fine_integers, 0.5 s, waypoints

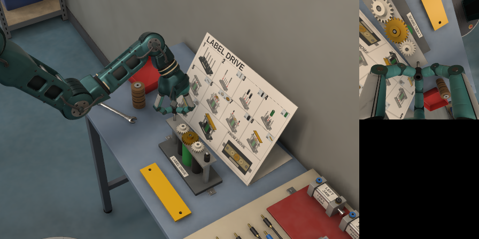R 546 -52 166, 0 0 -100, -44 90 0, 13, tips 0 -17 135, 12 7 136, -12 7 136. Base. Camera -37 -922 1263, 39 56 -74, 82 -57 1
54620,-5242,16612,-7169,30558,9,1291,0,-1685,13515,1200,693,13563,-1174,678,13578,0,0,0

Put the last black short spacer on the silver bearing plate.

54635,-5310,15664,-7171,30548,11,0,0,-1460,13393,900,393,13363,-776,279,13278,14,0,2
